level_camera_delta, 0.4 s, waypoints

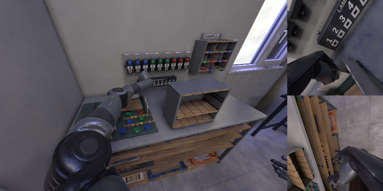R 551 430 175, -81 7 58, 15 99 8, 40, tips 17 19 124, 26 75 125, 6 75 125, -15 75 121. L -64 474 791, -32 94 -11, 22 -4 -98, 0, tips 16 -40 123, 24 -54 125, 6 -55 124, -13 -40 60. Base. Head 45 33. Camera 547, 0 54 84, 100 0 0

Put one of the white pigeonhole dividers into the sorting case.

R500500499500500500499t500500500i500500500m500500500r500500500 L506463496500500500501t503479492i499512496m500509496r500499498 B500500500 E499500
